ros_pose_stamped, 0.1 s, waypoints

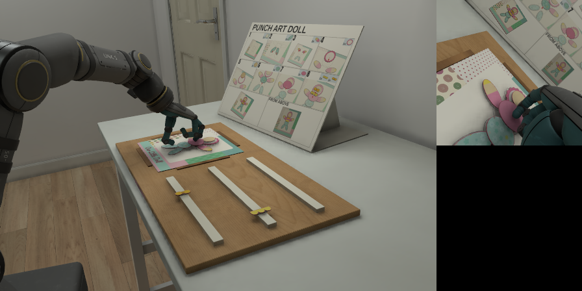R 421 367 804, -5 -1 -100, 98 19 -5, 30, tips 13 10 91, 13 69 92, 5 37 62. Camera 334 -497 1129, 18 91 -36, 97 -22 -7
pose: {position: {x: 0.4206, y: 0.3666, z: 0.8045}, orientation: {x: -0.636, y: -0.771, z: 0.017, w: 0.015}}
gripper: {position: 0.0300}
thumb: {thumb_x: 0.0129, thumb_y: 0.0101, thumb_z: 0.0907}
index: {index_x: 0.0128, index_y: 0.0686, index_z: 0.0916}
middle: {middle_x: 0.0052, middle_y: 0.0367, middle_z: 0.0623}

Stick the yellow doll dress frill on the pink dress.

pose: {position: {x: 0.4197, y: 0.3663, z: 0.8010}, orientation: {x: -0.635, y: -0.772, z: 0.018, w: 0.013}}
gripper: {position: 0.0305}
thumb: {thumb_x: 0.0130, thumb_y: 0.0097, thumb_z: 0.0904}
index: {index_x: 0.0124, index_y: 0.0690, index_z: 0.0915}
middle: {middle_x: 0.0052, middle_y: 0.0368, middle_z: 0.0624}
